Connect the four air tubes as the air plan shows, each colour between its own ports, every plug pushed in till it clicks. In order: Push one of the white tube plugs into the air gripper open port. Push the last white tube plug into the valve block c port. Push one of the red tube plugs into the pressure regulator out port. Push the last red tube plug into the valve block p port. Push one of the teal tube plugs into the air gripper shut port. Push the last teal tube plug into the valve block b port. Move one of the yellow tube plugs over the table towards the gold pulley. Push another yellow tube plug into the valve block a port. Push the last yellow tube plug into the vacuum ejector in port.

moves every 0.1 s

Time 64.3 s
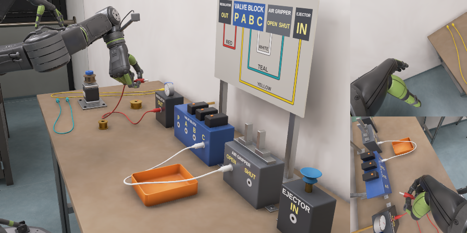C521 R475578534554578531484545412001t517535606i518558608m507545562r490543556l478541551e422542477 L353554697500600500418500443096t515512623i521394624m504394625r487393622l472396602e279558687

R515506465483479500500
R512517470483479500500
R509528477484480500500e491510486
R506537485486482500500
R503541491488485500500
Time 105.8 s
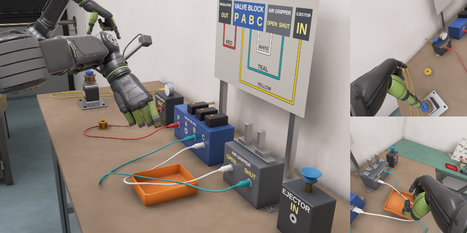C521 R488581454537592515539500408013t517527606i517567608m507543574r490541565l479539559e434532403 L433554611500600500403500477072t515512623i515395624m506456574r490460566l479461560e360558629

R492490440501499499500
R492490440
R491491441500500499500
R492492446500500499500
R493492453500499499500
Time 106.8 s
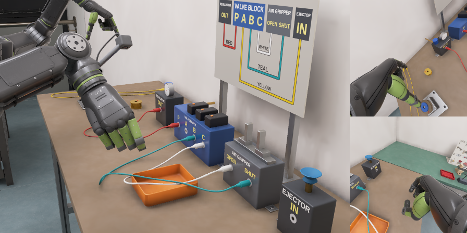C521 R483575415539591518541500409013t517527606i517567608m507543574r490540566l479539560e405547373 L433554611500600500403500477072t515512623i515395624m506456574r490460566l479461560e360558629

hold
hold
hold
R499499501
hold
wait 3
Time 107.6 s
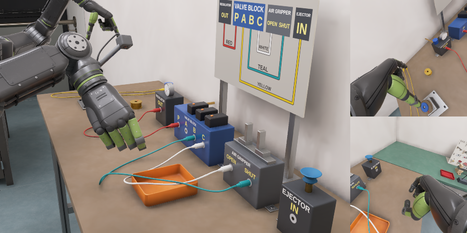C521 R483575415539591517541500409013t517527606i517567608m507543574r490540566l479539560e406547373 L433554611500600500403500477072t515512623i515395624m506456574r490460566l479461560e360558629

B500503499
B500512496
B500525493
B500538489
B501548486
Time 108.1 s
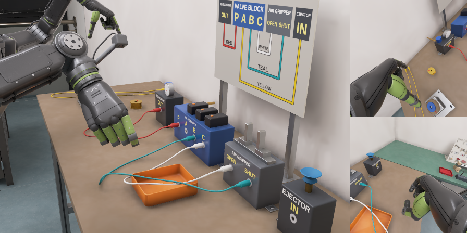C521 R479576423539591517539500408013t517527606i517567608m507543574r490540566l479539560e401547382 L433553620500600500402500479072t515512623i515395624m506456574r490460566l479461560e360558639

B501553485
B501554485
B500549486
B500540488
B500528491
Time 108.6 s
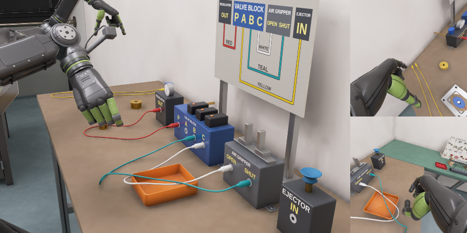C521 R470575443540591514534499406013t517527606i517567608m507543574r490540566l479539560e389547406 L434554642500600499401500484072t515512623i515395624m506456574r490460566l479461560e363558664

B500515495
hold
hold
hold
hold
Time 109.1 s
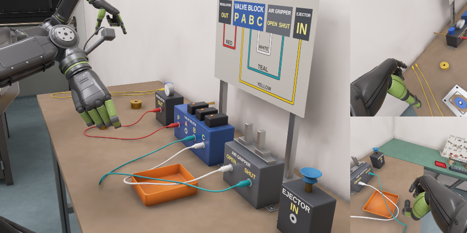C521 R469576443540591514533500406013t517527606i517567608m507543574r490540566l479539560e387547409 L434553642500600500401500485072t515512623i515395624m506456574r490460566l479461560e364558667

hold
hold
hold
hold
hold
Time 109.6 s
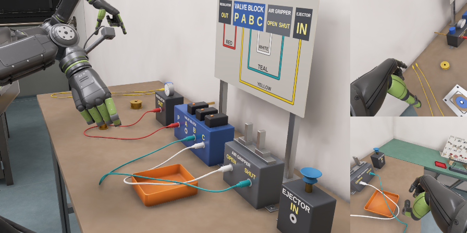C521 R469575444540591514533500406013t517527606i517567608m507543574r490540566l479539560e388547409 L434554643500600500401500485072t515512623i515395624m506456574r490460566l479461560e364558667

hold
hold
hold
hold
hold
hold
R499499500
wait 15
L503503501499496500500t500499500i500501500
L507508503498492499500t500495501i500504501
L514515504497486499500i500509503m500500499
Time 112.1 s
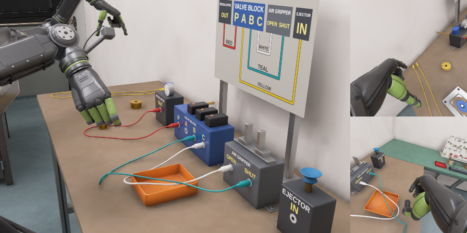C521 R469575444540591514533500406013t517527606i517567608m507543574r490540566l479539560e388547409 L436555644500600498402500479069t515511623i515396624m506456574r490460566l479461560e364558667

L519520506496481498500t500493501i500507501m500500499
L524524507495476498500t500491502i500510502l500500499
L526527508495473498500t500494500i500502499m500500501l501500500
L527527508495473497500t500496500i500502498m500500501l501500500
L528526508495473497500i500500497l500500501
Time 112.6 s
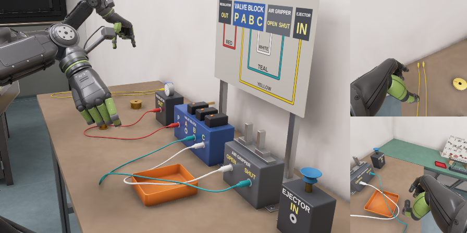C521 R469575444540591514533500406013t517527606i517567608m507543574r490540566l479539560e388547409 L449569648507599491420499439053t515500625i515408627m506456574r490460566l479461559e370564665

L528522509496473496500t500496500i500502498
L529517509496473495500t500496499
L530511508497473493500t500496498i500501498
L531507508498473492500t500495500i500508499m500500499l500500499
L532505508499473491500t500489501i501513498m500500497r500500497l501500497
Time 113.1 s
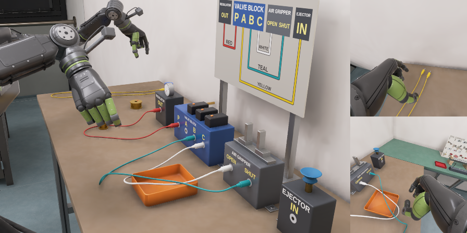C521 R469575444540591514533500406013t517527606i517567608m507543574r490540566l479539560e388547409 L465578652520597490456500410047t515496623i515411624m506456575r490460566l478461560e384568658

L531508508499474491500t500501499i500499499m500500499r500499500l501500500
L526519506499476491500t498503498m500500501r500500501e520507484
L519530505500480492500
L510538503500485494500t499502499
L504542501500489496500
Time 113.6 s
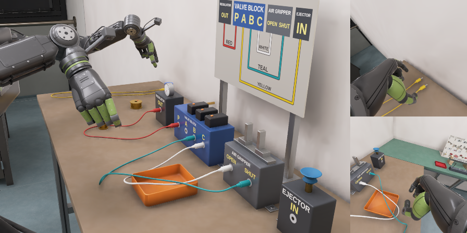C521 R469576444540591514533500406013t517527606i517567608m507543574r490540566l479539560e388547409 L480591656538593501500501400046t514495622i515412623m506456574r490460566l479461560e393574650

L502543501500491497500
L501541501500493497500
L500533500500495498500
L499523500500496499500t501500500
L499511500500498499500e500502499
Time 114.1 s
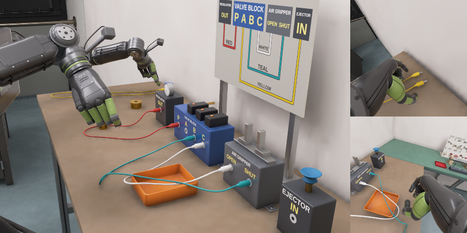C521 R469575444540591514533500406013t517527606i517567608m507543574r490540566l479539560e388547409 L481611656541591506512501401046t514495622i515412623m506456574r490460566l479461560e392584647

hold
hold
hold
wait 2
L499498500
hold
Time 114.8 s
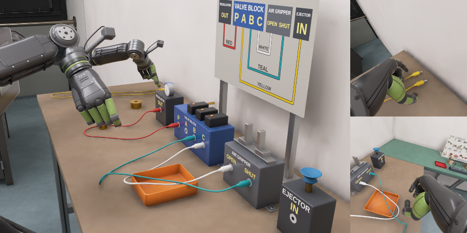C521 R469575444540591514533500406013t517527606i517567608m507543574r490540566l479539560e388547409 L481612656542591506513501401045t515495622i515412623m506456574r490460566l479461560e392583648

L498498501
hold
hold
L499499500
L502501498
L506504495
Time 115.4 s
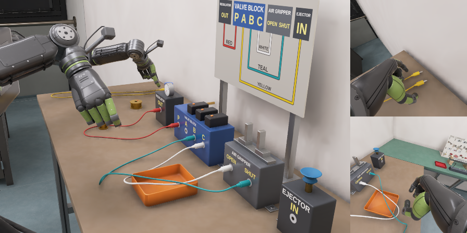C521 R469575444540591514533500406013t517527606i517567608m507543574r490540566l479539560e388547409 L481612656542591506513501401045t515495622i515412623m506456574r490460566l479461560e392583648

L511508491
L515511489499500500500
L514513489
L509514493
L504514497
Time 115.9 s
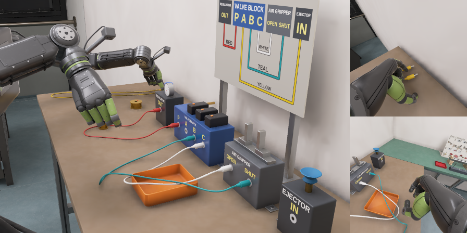C521 R469576444540591514533500406013t517527606i517567608m507543574r490540566l479539560e388547409 L488618651541591505512500401046t515495622i515412623m506456574r490460566l479461560e398585641

L500512500500500499500
L499508500
L499503500
hold
L499500500t499500500
hold
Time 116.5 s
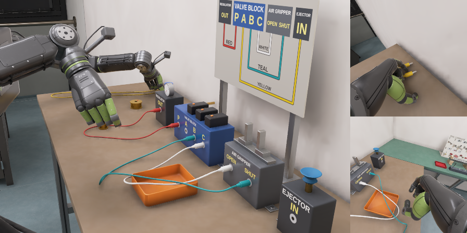C521 R469575444540591514533500406013t517527606i517567608m507543574r490540566l479539560e388547409 L489622651542591505512499401046t515495622i515411623m506456574r490460566l479461560e398587640

Lt498501500
hold
L499501501
Lt498501500
Li499500500
Lt497501500
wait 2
L498503500t498500500
L498505500i500499500
Lt497499499
hold
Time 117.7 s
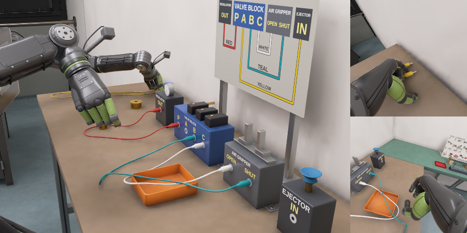C521 R469575444540591514533500406013t517527606i517567608m507543574r490540566l479539560e388547409 L489622651543590505512499401046t515495622i515411623m506456574r490460566l479461560e398587640

Li499500501
Lt497499500
L498504502t498498500
L498502508t499497500
L497499513
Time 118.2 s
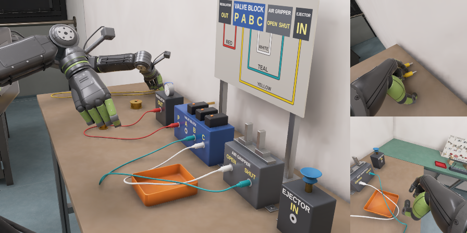C521 R469576444540591514533500406013t517527606i517567608m507543574r490540566l479539560e388547409 L489622651542590505512500401043t513493621i515413624m506456574r490460566l479461560e397587641

L497499516t499498500
L497499515t500500501i500498499
L497499509t501503501
Lt500503501
Lt499503500i501500500
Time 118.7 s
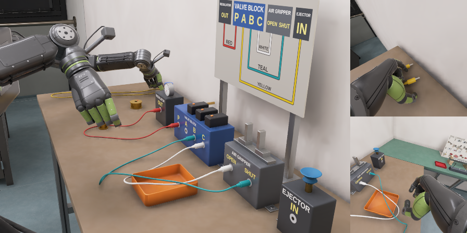C521 R469575444540591514533500406013t517527606i517567608m507543574r490540566l479539560e388547409 L488622657542591505512499401045t514494622i515411623m506456574r490460566l479461560e396587643

Lt501500498i500504495
Lt502493491i501513484
Lt503489485
Lt502489486i501508490
Lt500499499i500499501r500500499
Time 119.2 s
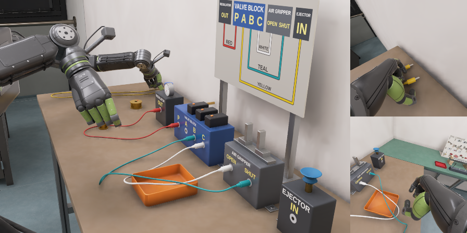C521 R469575444540591514533500406013t517527606i517567608m507543574r490540566l479539560e388547409 L488622657542591505512499401027t516483608i516424608m506456574r490460566l479461560e396587643

Lt499497499i500503499m500500497r500499498l500500498
L500500501t501493498i501506499m500501500r500499500l499500500
L501503500i501509498m500500501r500500501
L503507500t501494497i501505500l500500501
L502508500t500499499i500504500
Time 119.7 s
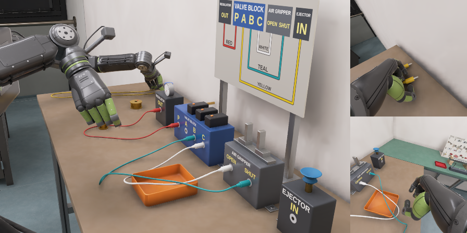C521 R469575444540591514533500406013t517527606i517567608m507543574r490540566l479539560e388547409 L489625657542591505512500401017t517476606i517431607m506456575r490460566l478461560e397587642

L500507500i500502500
L499505500t500499500
L499504501t500497500
L499502501t500499500i500501500m500500499
Lt500497499i501504499m500500498r500500498l500500499
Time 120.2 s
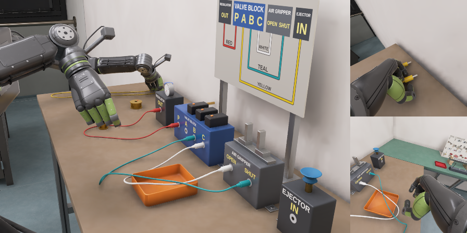C521 R469575444540591514533500406013t517527606i517567608m507543574r490540566l479539560e388547409 L489626657542590505512500401015t517475606i517433607m506456574r490460566l479461560e397588641

Lt500495499i501507498m500500497r500500497l501500497
Lm500500497
Lt500495499i500505499m500500497r500500497l501499497
Lt500496499i500504499m500500497r500500497l501500497
Lt500496500m500500497r500500497l500500498
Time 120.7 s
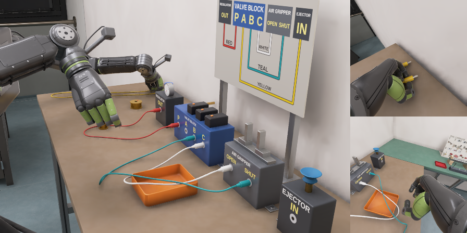C521 R469576444540591514533500406013t517527606i517567608m507543574r490540566l479539560e388547409 L489627656542591505512499401004t518468604i519441605m506456569r490460562l479461555e397588641

Lt500497500i500504500m500500497r500500497l500500498
Lt500496500m500500497r500500497l500500498
Li501505499m500500497l500499498
L499500501t500496499i501505499m500500497r500499498l500499498
L499496501t500496498i501506498
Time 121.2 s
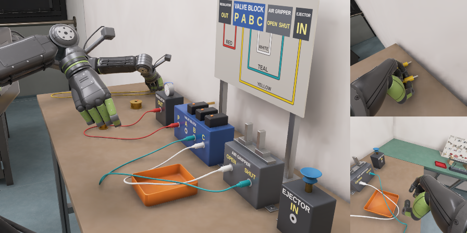C521 R469575444540591514533500406013t517527606i517567608m507543574r490540566l479539560e388547409 L489627656542591505512500401002t518466605i519442607m506456564r491460558l479460552e397588641

L499491501m500499498r499499498l500499499e501494503
L499482501t500497499i501505498r499499499l500499499e501490504
L499475500t500499500i501503499
L499475500i500503499m500500501r500499500l500500501
L499480500t500499499m500500502r500499501
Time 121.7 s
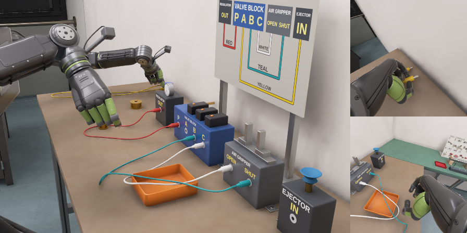C521 R469575444540591514533500406013t517527606i517567608m507543574r490540566l479539560e388547409 L489618657542591505512500401002t518466606i519442608m506455563r490459557l478459551e397584642

L499488500m500500503r500499502l501501502
Lr500500502
hold
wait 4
L499498500
hold
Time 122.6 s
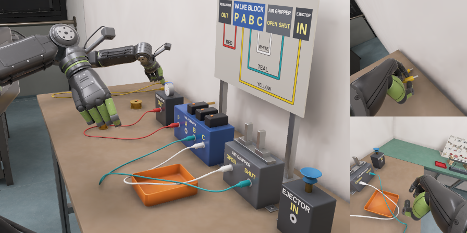C521 R469575444540591514533500406013t517527606i517567608m507543574r490540566l479539560e388547409 L489615657542591505512500401002t518466606i518442608m506456566r490458559l479460553e398583643

hold
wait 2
L499490500499502501500t500497498i501505497
L499478500499504502500t500496498i501506497m500500499r500499499l500499499
L499462501498507503500t500494498i501507497m500500498r500499498
L497451501497509505500l500499498
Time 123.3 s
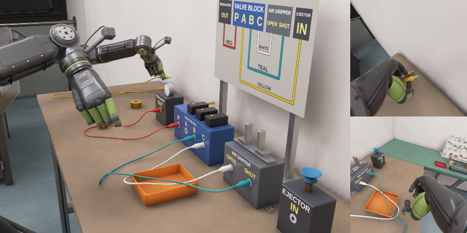C521 R469575444540591514533500406013t517527606i517567608m507543574r490540566l479539560e388547409 L489606656540592501506498400002t517466606i518442607m506456565r490458558l479459553e398579644

L491445496497512507500m500499498r500499498e502472507
L482447487496515508500e497474510
L469461476495517509500t501493496i501507496e491484513
L458477468495518510500e484493516
L453490464495518510500t502492496i502508496e479493519
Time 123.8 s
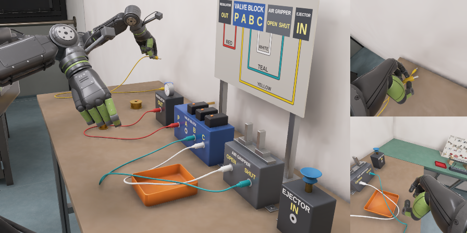C521 R469575444540591514533500406013t517527606i517567608m507543574r490540566l479539560e388547409 L477583646523596485480490403002t517466606i518443607m506455563r490457556l478459551e395569650

L453497462495517509500t502491495i502510495e476485521
L456500458494518510500t501489494i502511494e479478518
L461501453494520510500t501488493i502512493e484475513
Re500499500 L471501447493523509500t502487493i503513492e494475505
Re500500500 L482500442493525508500e504474497
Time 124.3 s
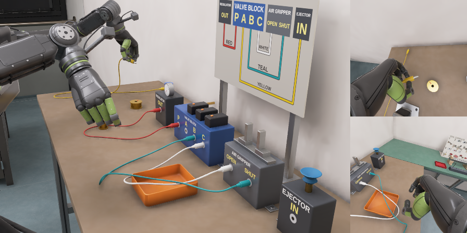C521 R469575444540591514533500406013t517527606i517567608m507543574r490540566l479539560e388547409 L456583624502596473453477415002t517466606i519443607m506455563r490457556l478459551e386557658

L493501438492526508500e516479488
L502501436492526506500
L507502437492526504500
L510504437492526502500t501489494i502511493m500500499
L512506438492526501500t502487494i503512493
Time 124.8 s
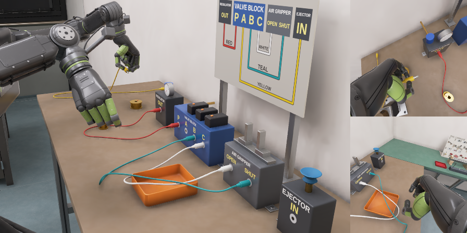C521 R469575444540591514533500406013t517527606i517567608m507543574r490540566l479539560e388547409 L454584590476591466422461451002t518466606i519443607m506455563r490457556l478459551e399554647

L512507439492526500500t502487493i503513492
L513509438492526498500e527508466
L513509438492525497500e525507464
L508507438492525496500
L502504438492524495500
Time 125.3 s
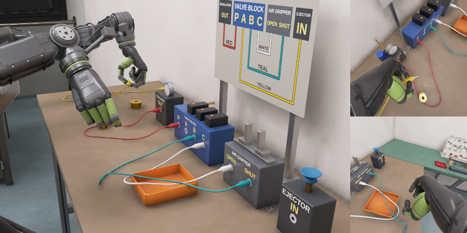C521 R469576444540591514533500406013t517527606i517567608m507543574r490540566l479539560e388547409 L461588553460587470409460504002t518466606i519443607m506455562r490457556l478459551e414558628

L494501438491523494500
L487497439491522493500
L480494441492520492500
L476492442492519491500e508503471
L473495443492519491500t501489494i502511493e507502470
